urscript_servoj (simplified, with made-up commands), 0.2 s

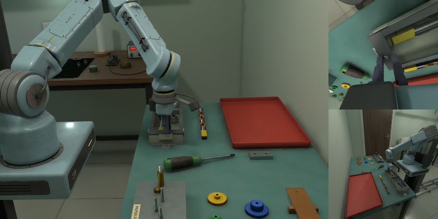R joints -65 56 -69 131 56 63 122, 425 101 53, 0 0 -100, 21 98 0, 17. Torso joints 448. Base. Camera 481 -853 498, -6 93 -37, 100 4 -5
servoj([-1.1374, 0.9761, -1.2120, 2.2829, 0.9750, 1.1024, 2.1228])
rq_move(194)
set_torso([0.448])
set_base([0.000, 0.000, 0.0000])

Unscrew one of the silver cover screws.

servoj([-1.1605, 1.0127, -1.2479, 2.2859, 0.9855, 1.1504, 2.2995])
rq_move(254)
